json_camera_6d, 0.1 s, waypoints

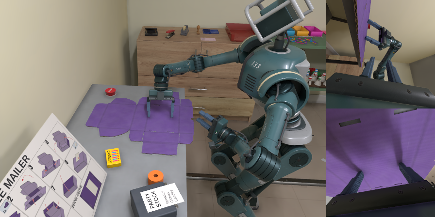R -13 29 1298, -2 98 20, 100 3 -1, 100. L 169 37 1214, -70 -54 47, 15 -76 -64, 34. Base. Camera 739, 1 -84 -54
{"right": {"position": [-0.013, 0.029, 1.298], "rotation": [0.019, -0.197, 0.980, 1.000, 0.026, -0.015], "gripper": 0.100}, "left": {"position": [0.169, 0.037, 1.214], "rotation": [-0.700, 0.370, -0.610, 0.154, -0.757, -0.636], "gripper": 0.034}, "base": [0.000, 0.000, 0.000]}

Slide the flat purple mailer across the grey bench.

{"right": {"position": [-0.011, 0.024, 1.298], "rotation": [0.012, -0.207, 0.978, 1.000, 0.020, -0.008], "gripper": 0.100}, "left": {"position": [0.168, 0.047, 1.217], "rotation": [-0.700, 0.371, -0.610, 0.154, -0.756, -0.636], "gripper": 0.034}, "base": [0.000, 0.000, 0.000]}
